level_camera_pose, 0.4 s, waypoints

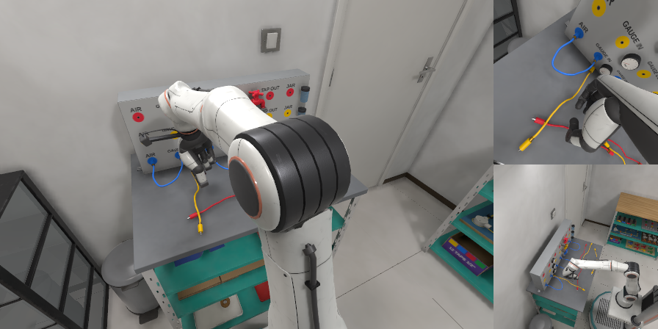R -142 524 547, 32 88 -34, -34 45 83, 12, tips 24 43 155, 25 92 157, 9 62 106, -14 57 94, -30 56 84. Base. Head -23 38. Camera 586, 0 62 78, 100 0 0
R465631387532588466466545583012t500500500i500500500m500500500r500500500l500500500 B500500500 E500500

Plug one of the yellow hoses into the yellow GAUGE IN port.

R467630379529587460427547549012l501500500
